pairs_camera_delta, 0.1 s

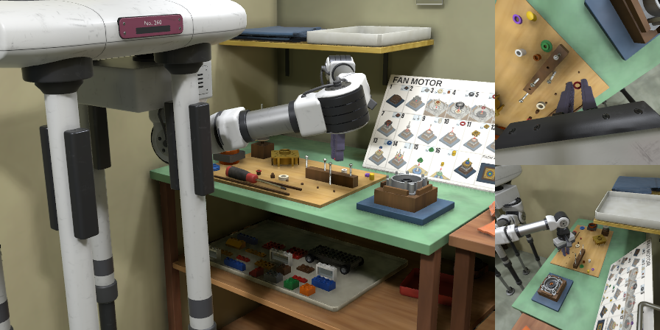R 232 -25 1641, 1 96 26, 27 25 -93, 15. Base. Camera 1309, -2 -96 -27

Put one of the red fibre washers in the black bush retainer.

position x=+46 y=+6 z=-39 rotation rx=-0.4 ry=-1.8 rz=-0.9 grip=-6 | base forward=+0 left=+0 turn_left=+0.0
